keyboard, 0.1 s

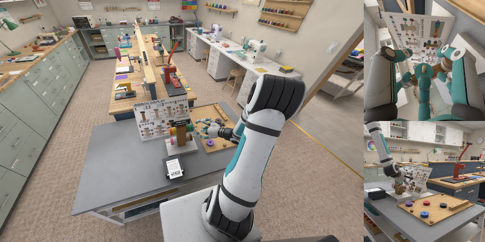R 116 641 574, -73 35 58, -46 38 -81, 60, tips 0 -53 147, 50 -17 147, 24 33 147, 13 -17 94, -38 -12 147. Base. Camera 844, 0 71 70, 100 0 0

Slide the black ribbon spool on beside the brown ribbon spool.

> d12 f4 w10 i2 l4
